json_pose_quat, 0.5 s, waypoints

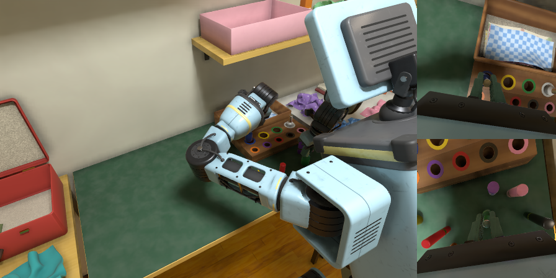R 391 -19 60, 26 0 -96, -1 -100 0, 15. L 578 122 112, 43 -1 -90, 0 -100 1, 15. Base. Camera -148 611 762, 72 -31 -63, -44 -89 -7
{"right": {"position": [0.391, -0.019, 0.060], "rotation": [0.000, 0.991, -0.003, 0.133], "gripper": 0.015}, "left": {"position": [0.578, 0.122, 0.112], "rotation": [0.003, 0.976, -0.001, 0.219], "gripper": 0.015}, "base": [0.000, 0.000, 0.000]}

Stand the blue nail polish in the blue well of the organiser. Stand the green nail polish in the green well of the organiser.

{"right": {"rotation": [-0.002, 0.992, -0.004, 0.128], "gripper": 0.008}, "left": {"position": [0.578, 0.115, 0.108], "rotation": [0.002, 0.975, 0.001, 0.224], "gripper": 0.009}}
